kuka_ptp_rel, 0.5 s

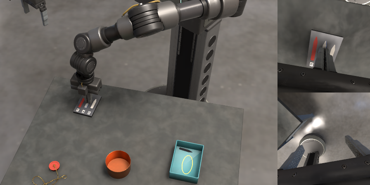R joints 131 39 -131 101 -72 28 144, 523 -358 226, 0 0 -100, 0 -100 0, 110. L joints 102 -14 -135 66 -48 29 -160, 580 -13 22, 0 0 -100, -41 91 0, 3. Torso joints 726. Camera 1247 854 1275, -50 -44 -75, -67 74 0

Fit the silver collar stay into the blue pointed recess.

L: PTP_REL {A1 1.47, A2 0.16, A3 0.20, A4 0.03, A5 -0.39, A6 1.31, A7 -0.45}
L: GRIP(21.2)
